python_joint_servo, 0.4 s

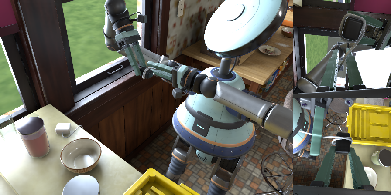R joints 131 53 -74 90 -40 101 -34, 334 -175 348, 9 60 -80, 98 7 17, 29. L joints 126 24 -88 122 -152 14 -160, 278 -178 337, 11 -99 -2, 19 0 98, 15. Torso joints 370. Camera 877 298 792, -61 -50 -61, -65 76 3
right.servo_j([2.291, 0.933, -1.291, 1.564, -0.699, 1.769, -0.598])
right.gripper.move(0.029)
left.servo_j([2.192, 0.416, -1.537, 2.136, -2.659, 0.252, -2.795])
left.gripper.move(0.015)
torso.move(0.370)

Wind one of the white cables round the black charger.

right.servo_j([2.292, 0.898, -1.294, 1.538, -0.723, 1.749, -0.583])
right.gripper.move(0.000)
left.servo_j([2.172, 0.453, -1.598, 2.239, -2.712, 0.258, -2.854])
left.gripper.move(0.032)
